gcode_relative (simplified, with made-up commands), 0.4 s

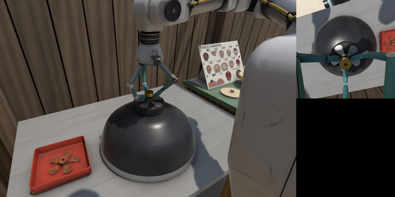R 464 -69 190, 0 0 -100, 74 67 0, 36, tips 0 -24 167, 21 12 167, -21 12 167. Base. Camera 36 222 487, 73 -49 -49, -55 -83 1

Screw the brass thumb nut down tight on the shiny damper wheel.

G91 G1 X0.0 Y-0.2 Z0.1 A0.3 B0.0 C47.3 S36.5
M100 (index) 0.5 0.5 1.0
M100 (middle) -0.1 -0.1 0.9
